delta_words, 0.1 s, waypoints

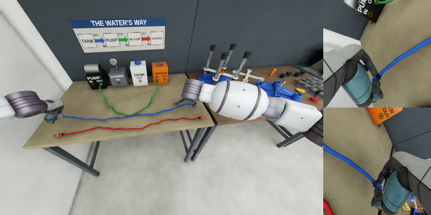R 206 490 509, 48 87 6, -13 0 99, 2, tips 24 41 133, 27 73 136, 9 54 80. L -611 488 391, -48 88 -7, 14 -1 -99, 2, tips 24 -41 133, 27 -73 136, 9 -54 79. Base. Camera 534, 0 72 70, 100 0 0

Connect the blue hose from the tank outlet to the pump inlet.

R left 4 up 3 away 7 close 2t502513494i502486493m500502498 L up 2 away 6 tipaway 0 close 2t502487494i502514493m500498499 B500500500
